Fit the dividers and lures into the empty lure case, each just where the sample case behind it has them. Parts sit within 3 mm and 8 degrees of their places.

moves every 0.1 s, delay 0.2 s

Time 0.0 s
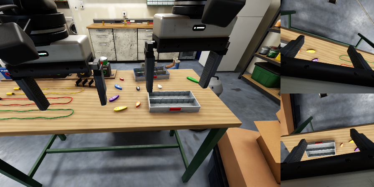C537 R525533304500600500401500487110e595490292 L470540298500600500401500487110e403498274 E493537

hold
B500500496
B500500484
B500500468
R501500500 B500500453
L501500500 B500500442
R501500500 L501500500 B500500434
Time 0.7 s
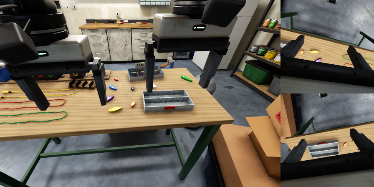C537 R525533304500600500401500487110e595490292 L470540298500600500401500487110e403498274 E493537

B500500429
B500500429
B500500433
L500500500 B500500440
B500500450
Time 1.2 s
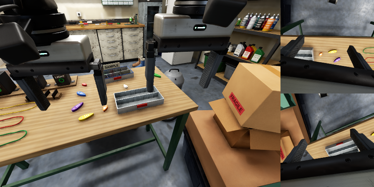C537 R525533304500600500401500487110e595490292 L470540298500600500401500487110e403498274 E493537

B500500464
L499500500 B500500480
R499500500 B503500494
B511500500
B525500501
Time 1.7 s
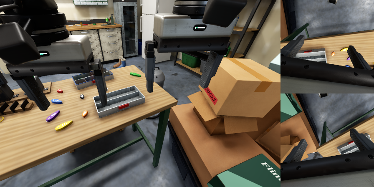C537 R525533304500600500401500487110e595490292 L470540298500600500401500487110e403498275 E493537

B539500500
B550500499
B557500499
B562500499
B563500500
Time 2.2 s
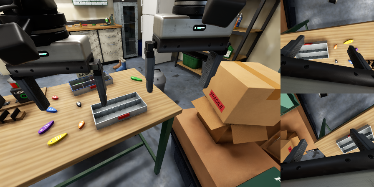C537 R525533304500600500401500487110e595490292 L470540298500600500401500487110e403498274 E493537

B561500500
B555500499
B546500499
B534500500
B521500500
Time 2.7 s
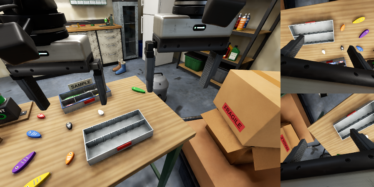C537 R525533304500600500401500487110e595490292 L470540298500600500401500487110e403498274 E493537

B508500501
L500499498 B500500512
B498500529
R498500500 B499500547
B501500558
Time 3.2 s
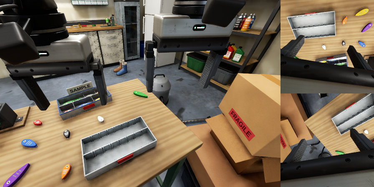C537 R525533304500600500401500487110e595490292 L470540298500600500401500487110e403498274 E493537

L499500500 B501500562
B501500557
B500500546
B500500530
hold
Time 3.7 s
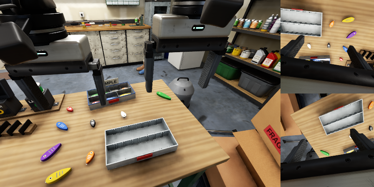C537 R524533304501600500401500487110e595490292 L470540298500600500401500487110e403498274 E493537

R501500500 L501500500
hold
hold
hold
E504502
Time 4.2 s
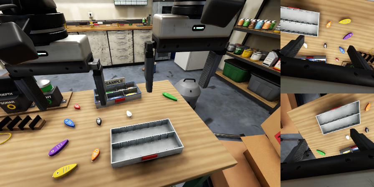C537 R524533304500600500401500487110e595490292 L470540298500600500401500487110e403498274 E493537

E520511
E542523
E555530
E548526
hold
hold
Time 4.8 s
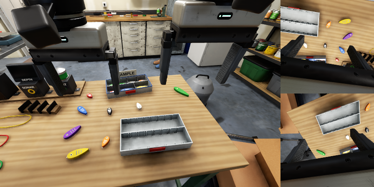C542 R536532301500600500400500503110e603488278 L481538304500600500400500503110e411496291 E502542

hold
hold
hold
hold
R500499500 L499500500500499500460
R502495500 L496502503500494500460
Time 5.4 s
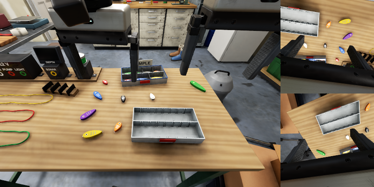C544 R541531299500600500401500510110e606488271 L486538306500600500401500510110e416495298 E506545

R506490499 L492504507500488500460
R518488498500501500500 L485507512500478500460
R531489497500502500500 L478510517500468500460
R544493495500503500500 L473513521500459500485e479506488
R553498494500503500500 L469515524500454500500e479507487
